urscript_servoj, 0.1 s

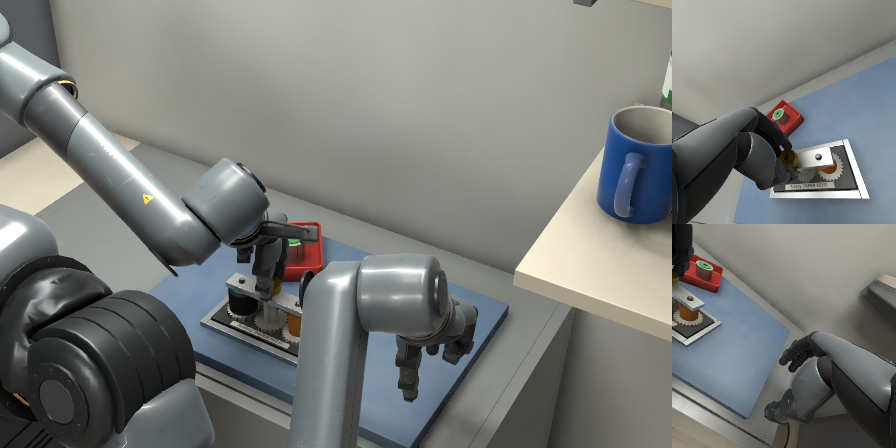R joints -15 32 6 141 25 -87 20, 433 -338 117, 1 0 -100, 100 -6 1, 60, tips 17 9 124, 27 85 125, 6 85 125, -13 40 66. L joints 90 25 -95 109 54 -90 129, 496 -94 105, 0 -1 -100, -94 -34 0, 21, tips 17 -27 124, 25 -67 126, 6 -64 125, -13 -40 66. Torso joints 637. Camera -315 -601 885, 72 37 -59, 46 -89 1
servoj([-0.2554, 0.5550, 0.1091, 2.4644, 0.4393, -1.5122, 0.3559]) # right
rq_move(97) # right
set_thumb([0.017, 0.009, 0.124]) # right
set_index([0.027, 0.085, 0.125]) # right
set_middle([0.006, 0.085, 0.125]) # right
set_ring([-0.013, 0.040, 0.066]) # right
servoj([1.5750, 0.4295, -1.6655, 1.9008, 0.9436, -1.5631, 2.2436]) # left
rq_move(198) # left
set_thumb([0.017, -0.027, 0.124]) # left
set_index([0.025, -0.067, 0.126]) # left
set_middle([0.006, -0.064, 0.125]) # left
set_ring([-0.013, -0.040, 0.066]) # left
set_torso([0.637])

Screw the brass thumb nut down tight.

servoj([-0.2495, 0.5565, 0.1123, 2.4671, 0.4429, -1.5209, 0.3572]) # right
rq_move(96) # right
set_thumb([0.017, 0.008, 0.124]) # right
set_ring([-0.013, 0.041, 0.066]) # right
servoj([1.5955, 0.6030, -1.7447, 2.0277, 0.7707, -1.2117, 1.8695]) # left
rq_move(242) # left
set_thumb([0.019, -0.047, 0.118]) # left
set_index([0.024, -0.057, 0.123]) # left
set_middle([0.006, -0.056, 0.122]) # left
set_ring([-0.013, -0.040, 0.063]) # left
set_torso([0.634])
